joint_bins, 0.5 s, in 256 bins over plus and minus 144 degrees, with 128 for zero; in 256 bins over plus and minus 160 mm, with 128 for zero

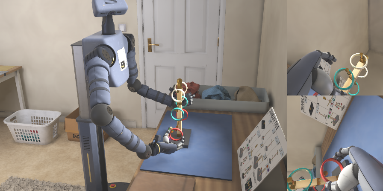R joints 33 57 -93 87 47 41 125, 435 -170 120, 11 97 21, 87 1 -50, 62, tips 14 10 124, 24 88 125, 7 88 125, -10 43 56, -22 41 51. L joints -1 19 -6 73 -33 74 130, 435 148 197, -10 -97 21, -87 -2 -50, 86, tips 15 4 124, 24 -97 125, 6 -97 125, -10 -40 66, -21 -39 60. Torso joints 819. Base. Camera 655 -1616 892, -24 91 -35, 97 24 -4

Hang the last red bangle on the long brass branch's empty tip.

127 126 129 130 129 126 126 126 128 128 128 128 128 128 128 128 128 128 128 128 128 128 128 128 128 128 128 128 128 128 228 128 128 128 128 128 128 128 128 128 128 128 128 128 128 128 128 128 128 128
